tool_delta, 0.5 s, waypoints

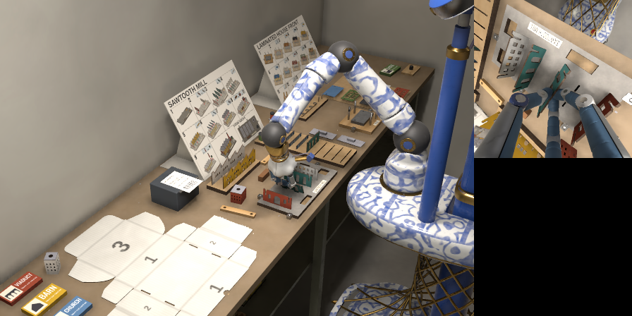R 154 1136 1668, 22 91 36, -47 42 -77, 0, tips 0 -9 147, 5 5 146, -6 5 145. Base. Camera 1180, -1 53 85, 100 1 0

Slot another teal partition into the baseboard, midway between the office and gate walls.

R500484510461500500500t500513492i485490490m514491491 B500500500
